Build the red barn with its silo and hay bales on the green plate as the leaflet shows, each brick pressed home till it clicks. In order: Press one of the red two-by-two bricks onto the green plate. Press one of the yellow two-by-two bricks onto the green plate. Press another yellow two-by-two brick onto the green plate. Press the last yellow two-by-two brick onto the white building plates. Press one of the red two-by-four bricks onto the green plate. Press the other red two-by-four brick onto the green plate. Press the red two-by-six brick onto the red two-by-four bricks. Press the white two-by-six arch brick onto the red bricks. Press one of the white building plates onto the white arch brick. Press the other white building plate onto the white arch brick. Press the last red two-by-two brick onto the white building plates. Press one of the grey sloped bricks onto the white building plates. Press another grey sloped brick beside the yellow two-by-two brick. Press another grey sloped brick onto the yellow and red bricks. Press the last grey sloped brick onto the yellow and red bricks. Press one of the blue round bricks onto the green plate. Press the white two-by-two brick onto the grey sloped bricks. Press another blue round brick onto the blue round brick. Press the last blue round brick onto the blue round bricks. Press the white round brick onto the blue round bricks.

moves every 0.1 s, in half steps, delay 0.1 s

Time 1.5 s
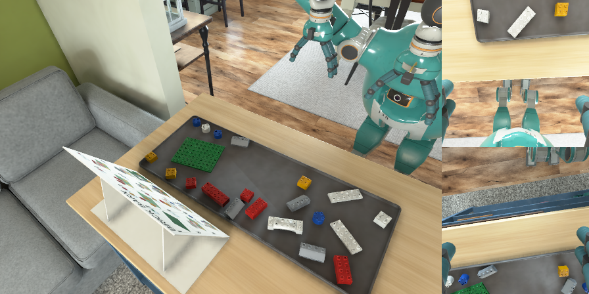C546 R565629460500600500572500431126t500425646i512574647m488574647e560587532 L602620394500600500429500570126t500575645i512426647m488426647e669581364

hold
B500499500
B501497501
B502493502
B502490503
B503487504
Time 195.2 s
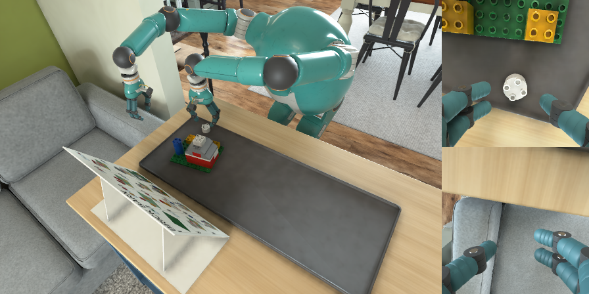C546 R411675469500600499459499409040t500471646i512528647m488528646e439614540 L470678460500600500407500538052t500535646i512466646m488466647e531607418

L500534500t500494500m500505500
L500540500t500494500i500505500m500505500
L500530500t500494500i500505500m500505500
L501518502t500494500i500505500m500505500
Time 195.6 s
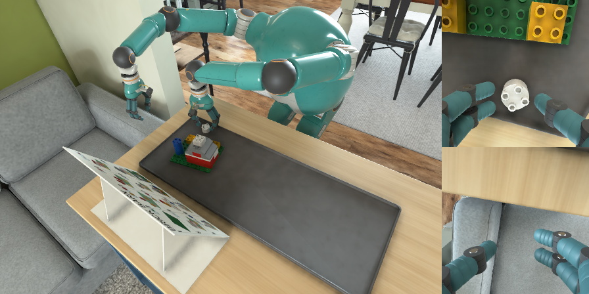C546 R411675469500600499459499409040t500471646i512528647m488528646e439614540 L470685460500600500407500537040t500529646i512471646m488472647e531610418

L500510500t500494500i500505500m500505500
L500504500t500494500i500504500m500505500
Lt500494500i500504500m500505500
Lt500494500i500504500m500505500
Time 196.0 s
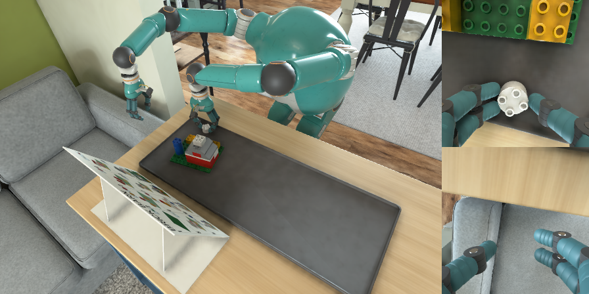C546 R411675469500600499459499409040t500471646i512528647m488528646e439614540 L470687460500600500407500538028t500522646i512476646m488477647e530611418

Lt500499500i500505500m500501500
Lt500489496i500507498m500508497
Lt500477489i500516494m500518493
Lt500467481i500525490m500526489
L500494500i500525490
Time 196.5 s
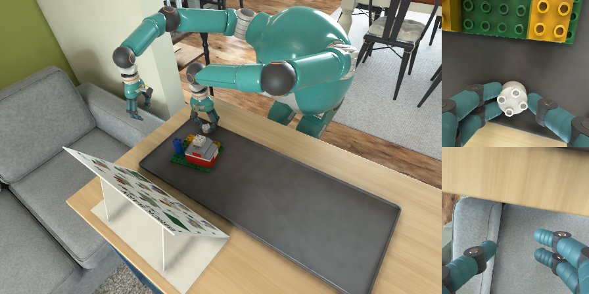C546 R411675469500600499459499409040t500471646i512528647m488528646e439614540 L470687460500600500407500538023t500519646i512478646m488479646e530611418

L500484500t500469483m500526489
L498466496i500526489
L495452493502502499500
L481446480502512499500e505476507
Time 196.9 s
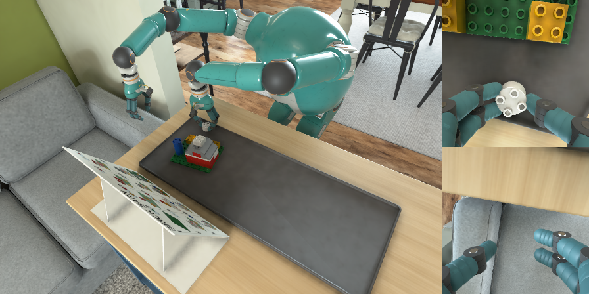C546 R411675469500600499459499409040t500471646i512528647m488528646e439614540 L470683459500600500407500538021t500517644i512478646m488479646e531609418

L466450460500524500500e499488507
L447454435498538501500e491500510
L431456416498550501500
L425458412498554501500
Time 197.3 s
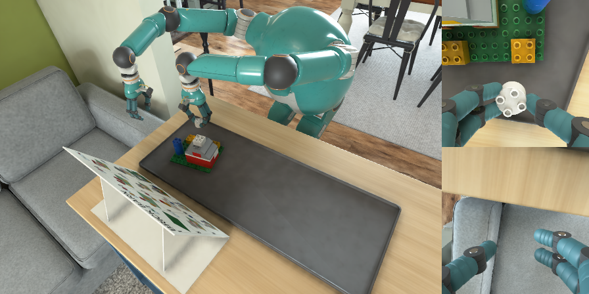C546 R411675469500600499459499409040t500471646i512528647m488528646e439614540 L463672451500600500415500553021t500517644i512478646m488479646e531607419

L430466419498550501500
L448486437498538501500
L468506459498526501500
L485512478498514501500
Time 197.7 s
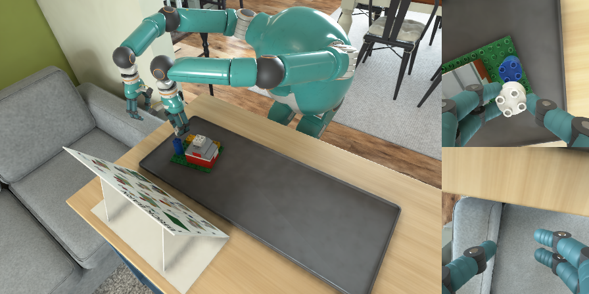C546 R411675469500600499459499409040t500471646i512528647m488528646e439614540 L448665435500600500438500579021t500517644i512478646m488479646e523611427

hold
hold
hold
L498508501496500500500
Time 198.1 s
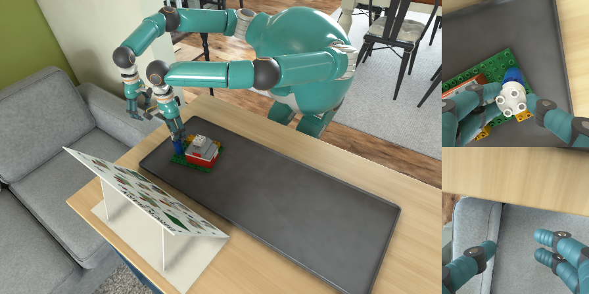C546 R411675469500600499459499409040t500471646i512528647m488528646e439614540 L447667432499600499443500582021t500517644i512478646m488479646e522613428

L496518502493498499500
L496520502493498499500
L498514501497500499500
hold
